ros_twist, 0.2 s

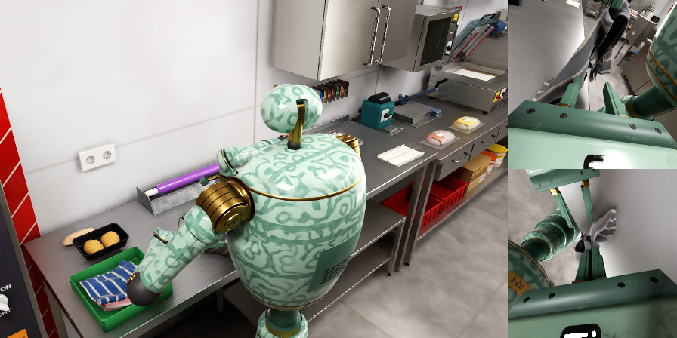R 310 -3 252, 4 1 -100, 98 -18 4, 3. L 303 52 144, -20 -92 -34, -98 17 11, 42. Base. Camera -670 773 1105, 65 -59 -48, -66 -75 3

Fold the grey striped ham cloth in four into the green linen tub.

right_twist: {linear: {x: 0.000, y: 0.000, z: -0.013}, angular: {x: -0.05, y: 0.00, z: 0.36}}
right_gripper: {position: 0.005}
left_twist: {linear: {x: 0.003, y: -0.005, z: -0.014}, angular: {x: 0.00, y: 0.01, z: -0.07}}
left_gripper: {position: 0.042}
cmd_vel: {linear: {x: 0.000, y: 0.000}, angular: {z: 0.00}}
